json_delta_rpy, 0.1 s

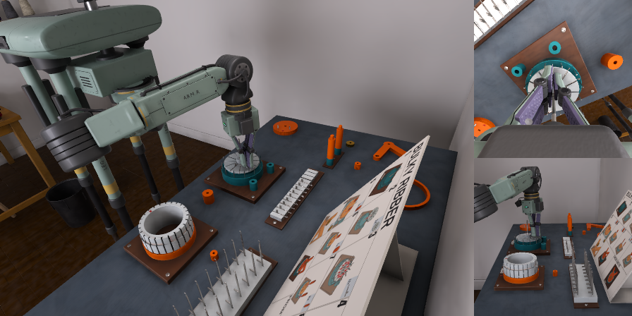R 581 54 82, 4 -3 -100, -52 -85 0, 1. Base. Camera 983 -438 516, -55 62 -55, 79 60 -11

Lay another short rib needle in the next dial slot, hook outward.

{"arm": {"position": {"x": 0.0, "y": -0.1, "z": -1.1}, "grip": 0.00}}
